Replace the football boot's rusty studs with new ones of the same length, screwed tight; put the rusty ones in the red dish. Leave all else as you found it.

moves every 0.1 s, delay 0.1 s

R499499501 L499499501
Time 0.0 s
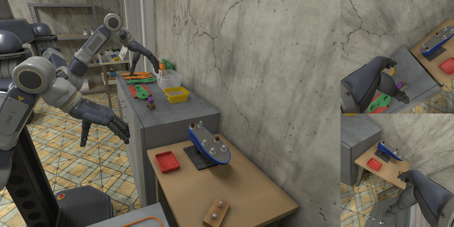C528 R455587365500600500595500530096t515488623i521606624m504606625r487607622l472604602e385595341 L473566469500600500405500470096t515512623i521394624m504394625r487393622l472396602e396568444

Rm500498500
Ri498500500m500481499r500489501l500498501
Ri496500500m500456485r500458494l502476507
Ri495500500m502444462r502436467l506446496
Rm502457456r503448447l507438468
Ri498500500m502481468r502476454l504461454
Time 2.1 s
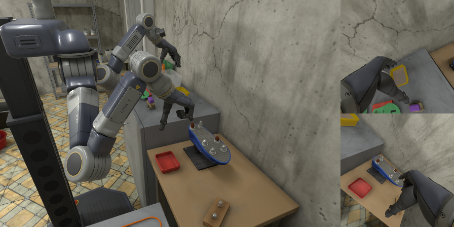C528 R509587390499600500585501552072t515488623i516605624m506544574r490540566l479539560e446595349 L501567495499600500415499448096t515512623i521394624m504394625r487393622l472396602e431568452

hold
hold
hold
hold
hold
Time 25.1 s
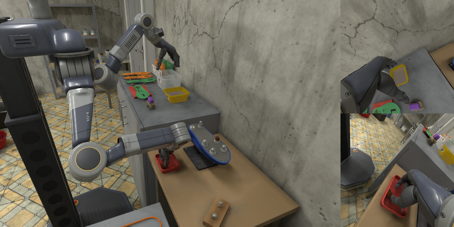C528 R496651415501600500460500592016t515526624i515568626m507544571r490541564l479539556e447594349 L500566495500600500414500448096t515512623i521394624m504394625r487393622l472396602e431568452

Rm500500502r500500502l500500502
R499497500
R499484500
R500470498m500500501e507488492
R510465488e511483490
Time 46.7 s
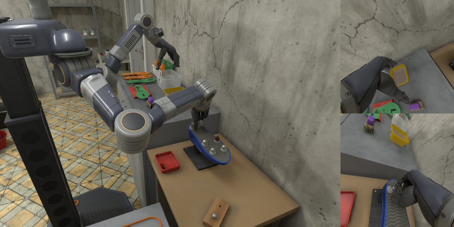C528 R532618439500600500511500599015t515526625i515568626m506544574r490541566l479539560e478574356 L500566495500600500415500448096t515512623i521394624m504394625r487393622l472396602e431568452

R469498508
R472498489
R487498478t507506500e483502484
R511499480t502502500e497497495
R528500492e512495509
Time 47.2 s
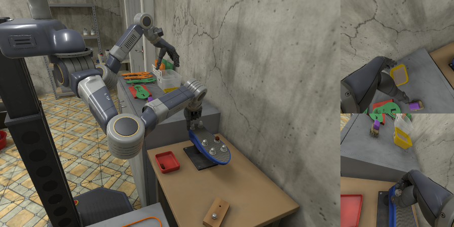C528 R524618436500600500511500599015t515526625i515568625m506544574r490541566l479539560e474576353 L499566495500600500414500448096t515512623i521394624m504394625r487393622l472396602e431568452

R525500511t499500500e518495516
R511500523e516496516
R486500521e504501505
R469498508e491504492
R472498490e483505484
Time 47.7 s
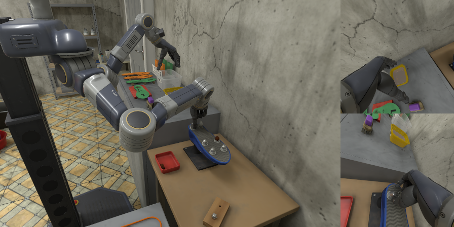C528 R529618442500600499511501599018t509523625i515568625m506544574r490541566l479539560e480574358 L501567495499600500414499448096t515512623i521394624m504394625r487393622l472396602e431568452

R487498478t507505499e483504485
R512499480t502502499e496500496
R526500492e510496508
R515501505e510497508
R499501510t499503500i499497499e504500504
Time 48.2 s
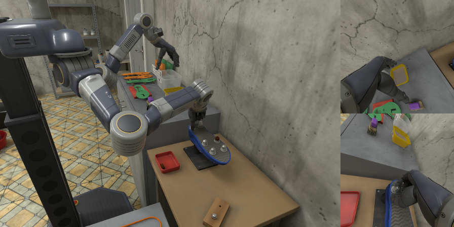C528 R530618436500600500511500599016t516527624i515571626m506544574r490541566l479539560e476575355 L500566495500600500415500448096t515512623i521394624m504394625r487393622l472396602e431568452

R491500510e501501501
R494498504
Rt500503500
Rt500503500
hold
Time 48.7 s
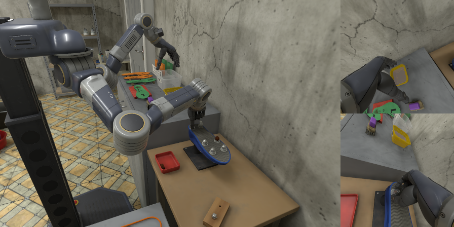C528 R528618438500600500511500599011t515530624i515569625m506544574r490541566l479539560e477574355 L500566495500600500414500448096t515512623i521394624m504394625r487393622l472396602e431568452

Rt500503500
Rt500502499i500496499l500500499
Rt501511497i501488497m500499498r500500498l500501498
Rt502520493i503479494m500500497r500500497l501500497
Rt503525490i504477492m500500497r500500497l501500497
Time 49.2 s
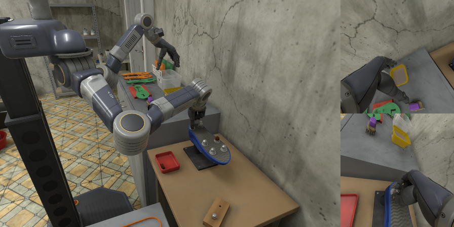C528 R528618438500600499511501599005t515533624i516563624m506544573r490541565l479539559e477574355 L500566495500600500414500448096t515512623i521394624m504394625r487393622l472396602e431568452

Rm500500497r500500497l501500497
Rt502525490i503480492m500500497r500500497
Rm500500497l500500498
R499499501500503500500i502480492m500500497r500500497l500500498
R499499501500520500500t502525489m500500497l500500498
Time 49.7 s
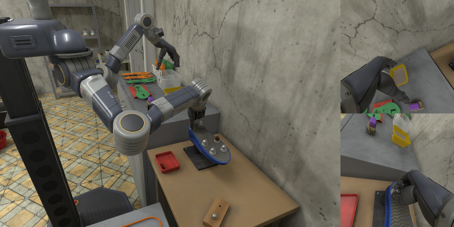C528 R528618438499600499512501599002t516535623i518560624m506544568r490540561l479539555e477574355 L500566495500600500414500448096t515512623i521394624m504394625r487393622l472396602e431568452

R499499501500538499500e483513492
R499499501500546499500m500500497r500501498l500501498e479534503
R500499500500548499500e482544516
R502499499500550499500
R502499499499553499500t510523490m500501499r500501499l500501499
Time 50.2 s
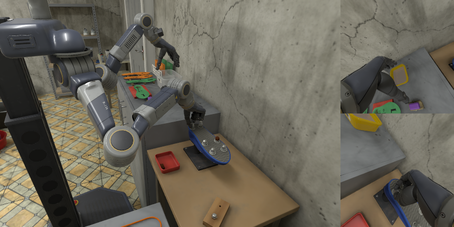C528 R527618439499600500575501566000t510537622i519558624m506544564r490541557l479540552e469586356 L500566495500600500415500448096t515512623i521394624m504394625r487393622l472396602e431568452

R502499498499554499500
R502499497499554499500t513522491m500501499e521509536
R502499495499541499500t507511497i500492497e521499527
R502499493499520499500t493494501i500501500m500499501r500499500l500499500
R500499492499506500500t490490503i500504501m500499501
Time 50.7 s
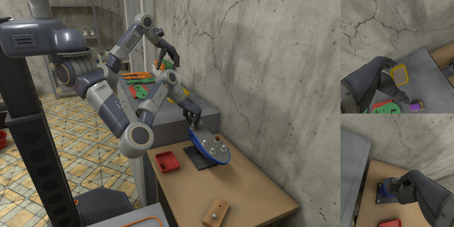C528 R528618441500600501599500490000t519545620i520556623m506545563r490542557l478541551e476593371 L500567496500600500415499448096t515512623i521394624m504394625r487393622l472396602e431568452

Rt490490502i500505501
Rt489489502i500505501
Rt489490502i500503500
Rt490493500
Rt495497499
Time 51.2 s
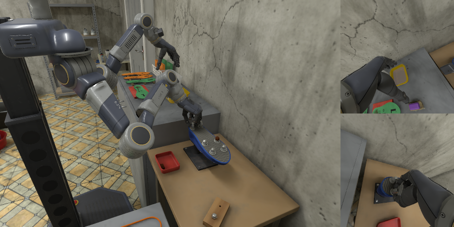C528 R528618438500600500599500487006t510533623i520564625m506544564r491541557l478540551e476593372 L500566495500600500414500448096t515512623i521394624m504394625r487393622l472396602e431568452

Rt499500499i500498499
Rt501501500
hold
Ri500497499
hold
hold
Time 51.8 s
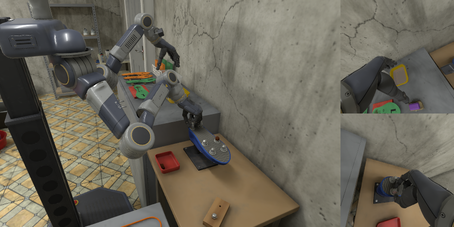C528 R528618438500600500599500487007t508532622i520563624m506544564r491541557l478540551e476593372 L500566495500600500414500448096t515512623i521394624m504394625r487393622l472396602e431568452

Rt502493501i499503501m500500503r500499502l501500502
Rt504492501i498507501m500500506r500501504l501499505
Rt505492502i497510502m500500506r500500505
Ri496507501m500500506r500500503
Rt503498501i498501500m500500505r499500502l500500502
Rt502499500i499498500r499500502l500500502
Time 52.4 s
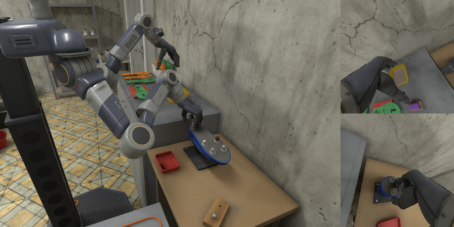C528 R528618438500600500599500487020t513524624i516573626m506544571r491540562l479539556e476593372 L500566495500600500415500448096t515512623i521394624m504394625r487393622l472396602e431568452

hold
Ri499499500m500500501r500500502l500500502
Rr500500502
R499495500t500503500i499496500r500500502
R500481499t501507499i501492499
R505469494t500503500i500497500l501500501
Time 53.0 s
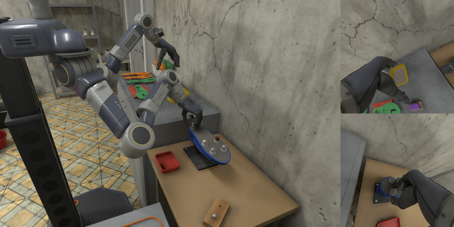C528 R528617438500600500599500487017t515524624i515569626m506543574r490541565l478539559e477593372 L500566495500600500414500448096t515512623i521394624m504394625r487393622l472396602e431568452

R519475479500501500500t500508499i501491498m500500499l501500500e506485490
R532487465500502500500t499499500i499502500m500500501l501500500e497488481
R538495458500502499500e493492480
R537499459500502499500t500496501m500500501e493494483
R530502466e494496488
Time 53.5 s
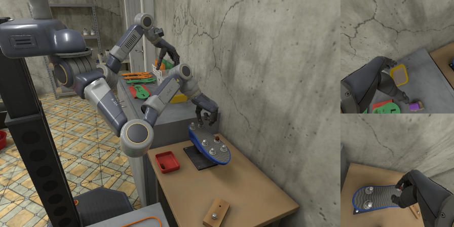C528 R543608423500600500599500485012t515528624i515566625m506544575r490541566l479539559e478586366 L500566495500600500414500448096t515512623i521394624m504394625r487393622l472396602e431568452

R522503476e496497493
R511501488
hold
R498499500
hold
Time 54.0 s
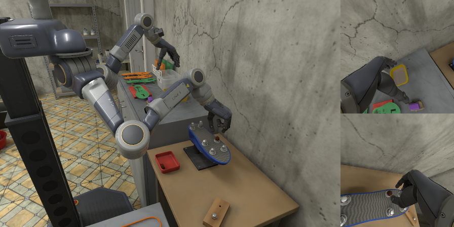C528 R551609414500600500599500484014t515526625i515567625m507544575r490541566l479539559e476585362 L500566495500600500415500448096t515512623i521394624m504394625r487393622l472396602e431568452

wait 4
R498500501
hold
R499499501
hold
hold
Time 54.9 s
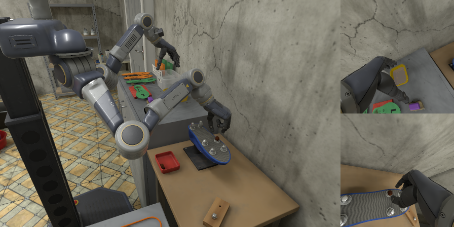C528 R551609414500600500599500484014t515526625i515567625m507544575r490541566l479539559e476585362 L500566495500600500414500448096t515512623i521394624m504394625r487393622l472396602e431568452

R499506500
R500512500500499500500
R500515500
R499515500t500505500i500497500
R498512500t500506500i500496500
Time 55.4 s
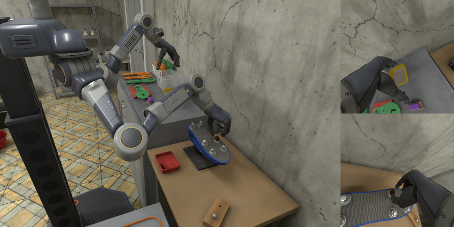C528 R551615414500600500599500485014t515526625i515567625m507544575r490541566l479539559e474587362 L500566495500600500414500448096t515512623i521394624m504394625r487393622l472396602e431568452

R498509501t500506500
R499504501t500505500i501496500
Rt500505500i501496500
R499499500t500500499i500496501
R499499500500498500500t500500499i500498500
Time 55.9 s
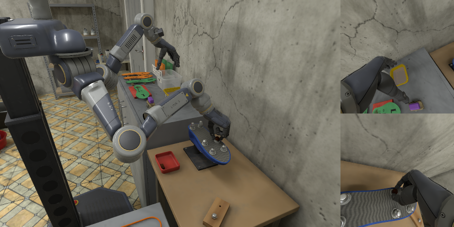C528 R551618414500600500599500485005t515533625i516562625m507543575r490541566l479539559e473590363 L500566495500600500414500448096t515512623i521394624m504394625r487393622l472396602e431568452

R499499500500489500500t501514496i501489496m500500498r500500499l500500499e496497493
R499499500500480500500t503528490i505477489m500500497r500500497l500500498
R498499500500476500500t504537483i506469483m500500497l501500497
R498499501501473499500t503535483m500500497r500500497
R501498498500466499500i496478488m500500497r500500497l501501497e495490486
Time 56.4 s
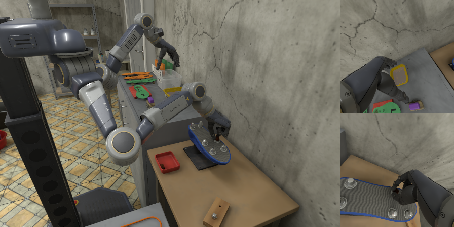C528 R550619415499600500599501516000t514539623i522547620m507544572r490540563l479539557e470589359 L500566495500600500415500448096t515512623i521394624m504394625r487393622l472396602e431568452

R505498495500459499500m500500497
R506498494500455499500t507530485i502485492m500500497r500500497l500500498
R506498494500454499500t507531484m500500497r500501497l500500498
R507498494500463498500t506529487i503487493m500500498r500500498
R507498495500481498500t503515494i500499499m500500502r500500502l500500501
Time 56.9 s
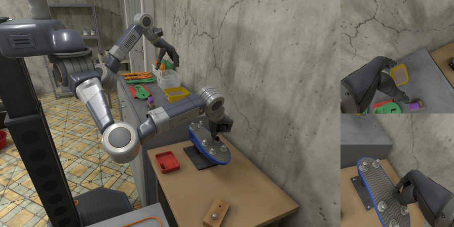C528 R549619415498600500559501581000t514538623i519545620m507544567r490541559l479540553e471583355 L499566495500600500415500448096t515512623i521394624m504394625r487393622l472396602e431568452

Rt501497499i498515504m500500506r500500504l500499504
Rt500489501i496522506m500500506r500500504l500499503
Ri496523506m500500505
R508498495t500492501i496527507r500500502l500500502
Ri495530506r500500502
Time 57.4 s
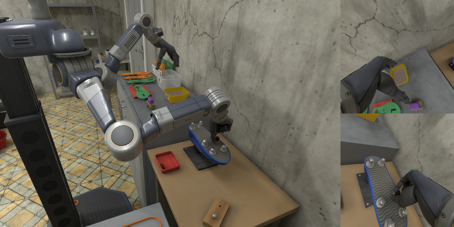C528 R549618415499600500550500587003t515528624i518548620m507543573r490540563l478539556e473582356 L499566495500600500414500448096t515512623i521394624m504394625r487393622l472396602e431568452

Ri494533506r500500502
Ri494535506r500500502l501500502
R510499498500501498500i493538505
Ri492541504
Ri491543503
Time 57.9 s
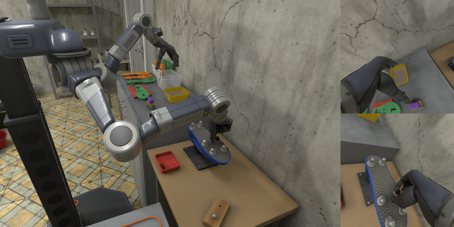C528 R548618414499600500549501587007t515526624i518553621m507543574r490540566l479539559e472582356 L499566495500600500414500448096t515512623i521394624m504394625r487393622l472396602e431568452

Ri490544502
Ri490544502
R516500500i489544502
R523500496
R525500491i489544501
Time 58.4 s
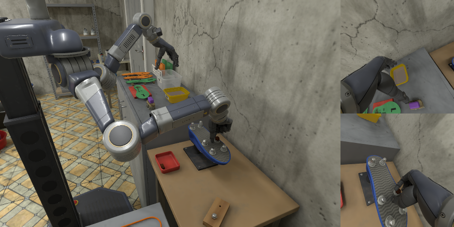C528 R548618414498600500548501587009t515526624i517555622m507543574r490540566l479539560e473582356 L498566495500600500414500448096t515512623i521394624m504394625r487393622l472396602e431568452

R521501484i488545501
R513501486i488544501e494498493
R500502497e488502491
R498503510
R508504524i488534497
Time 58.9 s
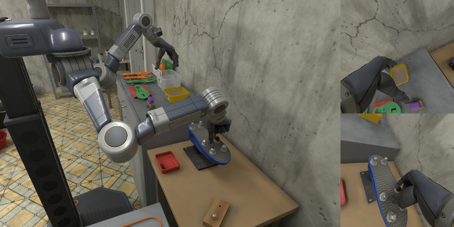C528 R546617412500600500549500587014t515526624i515566626m507543574r490540566l479539560e470582354 L499566495500600500415500448096t515512623i521394624m504394625r487393622l472396602e431568452

R518503523i495508498
R524497504i502477501
R518496484i504472501
R503497473t491510499i503479500
R485500480t495508499i502490499e484503486
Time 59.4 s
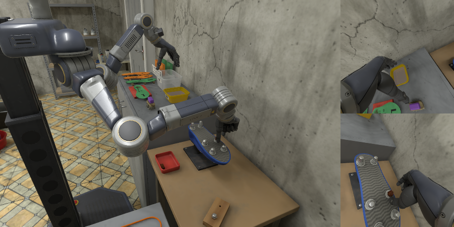C528 R556618414500600500550500586021t516523625i514574626m507543574r490540566l479539560e476580359 L500566495500600500415500448096t515512623i521394624m504394625r487393622l472396602e431568452

R472500499t499502500
R475498517
R490499528t501499500i501493499
R512498520
R526499501i500499500
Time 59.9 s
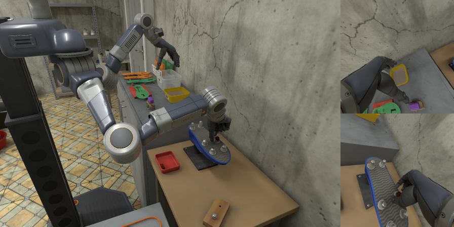C528 R549618418500600500550500586014t515527625i515568625m507543574r490540566l479539560e471583355 L500566495500600500415500448096t515512623i521394624m504394625r487393622l472396602e431568452

R522500484
R506499472
R490500475t486503500e485502485
R474501498t493502499
R475499517t499501500
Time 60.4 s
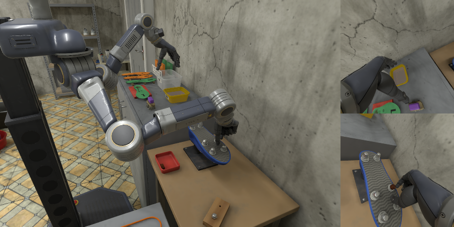C528 R552618410500600500551500586015t515526625i515569626m507543574r490540566l479539560e473581355 L500567495499600500414500448096t515512623i521394624m504394625r487393622l472396602e431568452

R489499530
R509497522i501494499
R525498502i500498500
R522500483
R507500471t493503499e496496493
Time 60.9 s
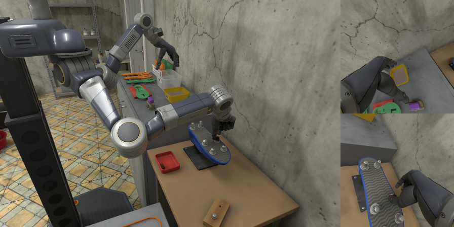C528 R553618417499600500550500586017t526523625i515567625m507543574r490540566l479539560e476581358 L499566496500600500415500448096t515512623i521394624m504394625r487393622l472396602e431568452

R490501474t488502500e484502486
R474502497t493501500e481509489
R475499517t498500500e490508496
R489498531t499500500i501496499
R508497524i501493499
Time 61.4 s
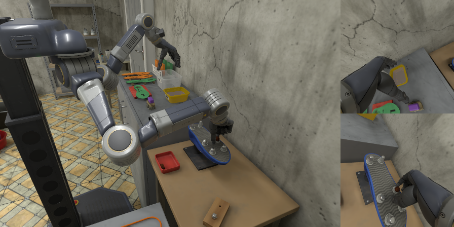C528 R548619414500600500551500586015t514527625i515570626m507543574r490540566l479539560e470583354 L501567494499600500414500448096t515512623i521394624m504394625r487393622l472396602e431568452

R524498502i500499500
R522500483
R507500471
R490502475
R474502498t494501499e481508488
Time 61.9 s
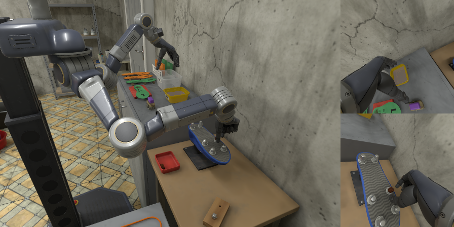C528 R554618411500600500551500586015t517526625i515567626m507543574r490540566l479539560e475581357 L500566495500600500414500448096t515512623i521394624m504394625r487393622l472396602e431568452

R475498517t499500500
R489498530
R510497522i501494499
R526498501i500498499
R522500483
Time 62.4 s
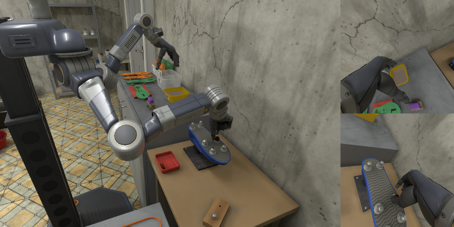C528 R551618418500600500550500586016t517524625i515567626m507543574r490540566l479539560e474582357 L499566496500600500415500448096t515512623i521394624m504394625r487393622l472396602e431568452

R506500472i500501500
R489502476t487504499i500501500e484503486
R473501499e481507487
R475498517t499501500
R490498528
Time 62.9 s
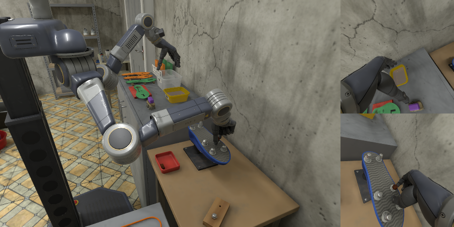C528 R549618411500600501551499586017t514527624i514573626m507543574r490540566l479539560e471582354 L501567495499600500414500448096t515512623i521394624m504394625r487393622l472396602e431568452

R511498521i501495499
R526499501t501500500i500498500
R523500483i500499500
R506499472t493503499
R487500480t493506498e485503486
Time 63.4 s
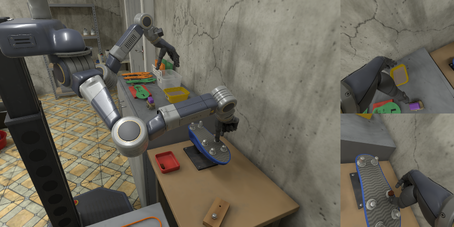C528 R555618413500600500551500586017t517524625i515567625m507543574r490540566l479539560e476580359 L500566495500600500414500448096t515512623i521394624m504394625r487393622l472396602e431568452

R472499500t499502499
R474498517
R491499527t501499501
R512498520
R526499501
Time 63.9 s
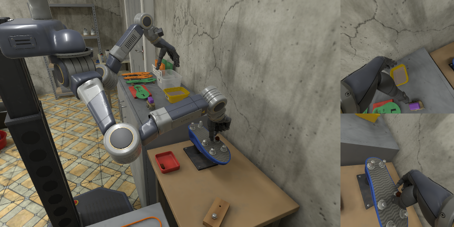C528 R549618418500600500550500586014t515526624i515568625m507543574r490540566l479539560e471583356 L500566495500600500415500448096t515512623i521394624m504394625r487393622l472396602e431568452

R521500488
R501500487t493504499
R487500494t493508498e489503491
R488499498t498503499
Rt500501500
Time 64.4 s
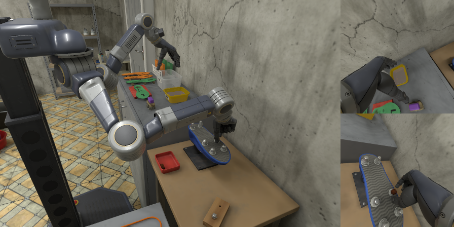C528 R552618414500600500551500586014t514527624i515567625m507543574r490540566l479539560e474582357 L500566495500600500414500448096t515512623i521394624m504394625r487393622l472396602e431568452

R498499501t501499500
hold
hold
hold
R498499499
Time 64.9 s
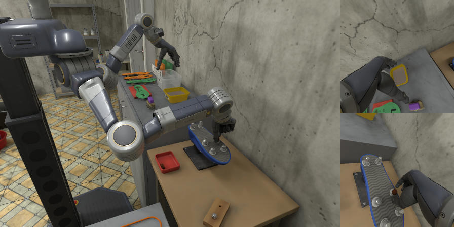C528 R552618414500600500550500586014t515526624i515567625m507543574r490540566l479539560e473582356 L500566495500600500415500448096t515512623i521394624m504394625r487393622l472396602e431568452

hold
R499499500
hold
hold
R505499497
R510499492
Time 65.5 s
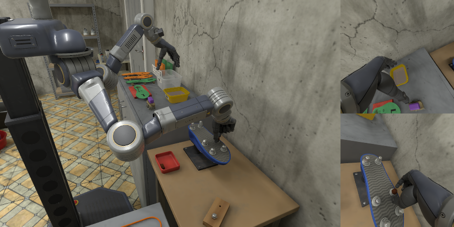C528 R552618414500600500550500586014t515526624i515567625m507543574r490540566l479539560e473582356 L500566495500600500414500448096t515512623i521394624m504394625r487393622l472396602e431568452

R504499488
R492499488
R479499499
R473499513
R485499527e502502503
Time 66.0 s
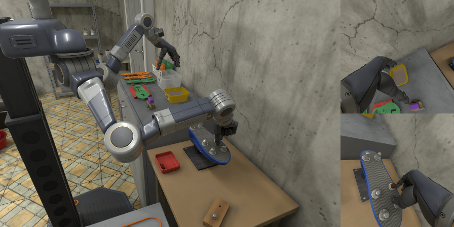C528 R551618409501600500551500586016t515526624i514570626m507543574r490540566l479539560e471582355 L500566495500600500414500448096t515512623i521394624m504394625r487393622l472396602e431568452

R505499529i501491499e518493512
R522499513i500497500
R527499491i500499500
R512499474t496503500i500501500
R494500469t491506500
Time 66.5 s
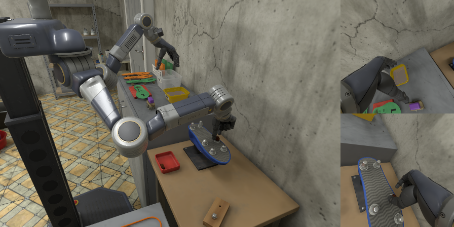C528 R554618417499600500550501586020t526521625i515567625m507543574r490540566l479539560e476580359 L500566495500600500414500448096t515512623i521394624m504394625r487393622l472396602e431568452

R476501488t496504499
R470498510t499501500e484508491
R484498527
R504498530i502491499
R522498512i500497500
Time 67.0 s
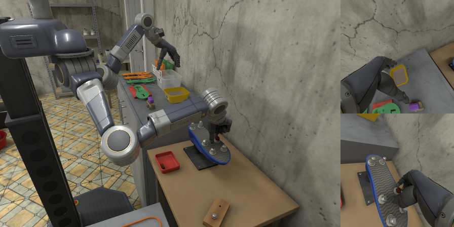C528 R548618415500600500551500586015t515526624i515570626m507543574r490540566l479539560e470583355 L500566495500600500415500448096t515512623i521394624m504394625r487393622l472396602e431568452

R528500490i500499500
R513500474
R494500468e486501486
R476500488t493504499
R470499510t499501500
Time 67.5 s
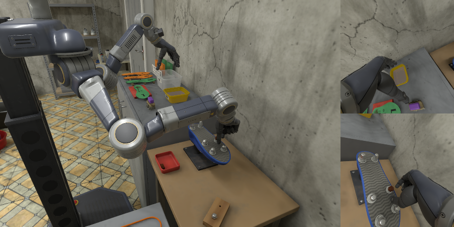C528 R554618410500600500551500586015t516525625i515567625m507543574r490540566l479539560e473581356 L500567495500600500414500448096t515512623i521394624m504394625r487393622l472396602e431568452

R484498527
R504498530t501500500i502491499
R522498512i500497500
R527500490i500499500
R513500474e502493496
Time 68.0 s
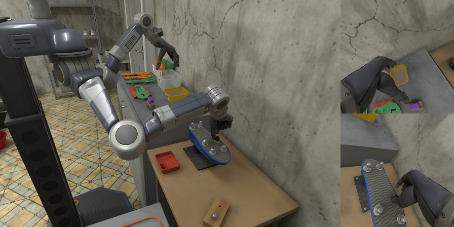C528 R552618419499600500550500586016t519525625i515567625m507543574r490540566l479539560e475582359 L500566496500600500415500448096t515512623i521394624m504394625r487393622l472396602e431568452

R495500468
R476500488t493504499
R470499511t499501500
R484498527
R504498529t501500500i502491499
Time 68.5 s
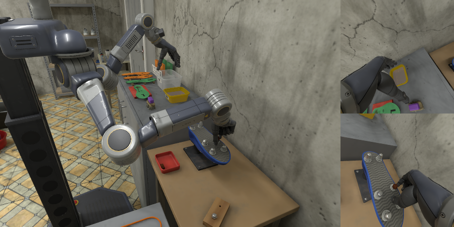C528 R549618411501600501551499586018t514526624i514575626m507543574r490540566l479539560e470583354 L501567494499600500414500448096t515512623i521394624m504394625r487393622l472396602e431568452

R522498512i500498500
R527500490e517487508
R512500474
R495500468
R476500488t494504499
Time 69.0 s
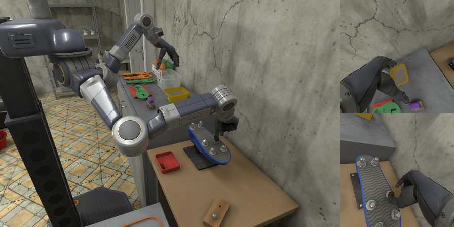C528 R555617413500600500551500586018t519523625i515567626m507543574r490540566l479539560e476580358 L500566495500600500414500448096t515512623i521394624m504394625r487393622l472396602e431568452

R470498511t499501500
R484498528i501498499
R504499530i502491498
R522499512e522488513
R527500490i500499500
